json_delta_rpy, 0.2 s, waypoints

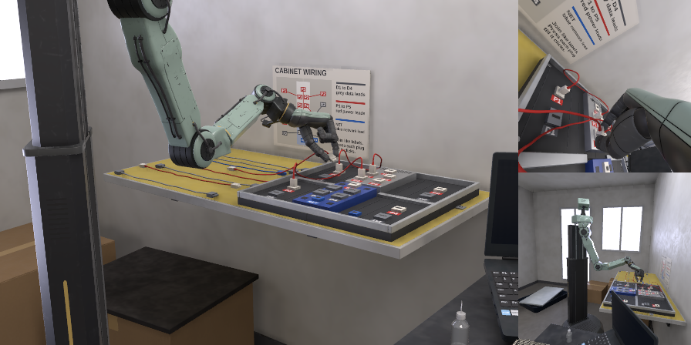R 603 325 116, 37 -36 -86, 93 21 31, 4, tips 20 40 148, 21 74 151, 9 54 76, -13 51 67. Base. Camera 111 -1481 531, 15 96 -24, 99 -16 -2

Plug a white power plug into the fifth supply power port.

{"arm": {"position": {"x": 34.6, "y": -55.9, "z": 19.9}, "rotation": {"roll": 13.5, "pitch": 0.1, "yaw": -10.4}, "grip": 0.00, "thumb": {"thumb_x": 1.1, "thumb_y": 8.4, "thumb_z": -2.1}, "index": {"index_x": 1.1, "index_y": -9.6, "index_z": -2.3}, "middle": {"middle_x": 0.0, "middle_y": -0.5, "middle_z": 0.6}, "ring": {"ring_x": -0.2, "ring_y": -0.6, "ring_z": 0.7}}, "base": {"forward": -0.9, "left": 0.0, "turn_left": 0.0}}
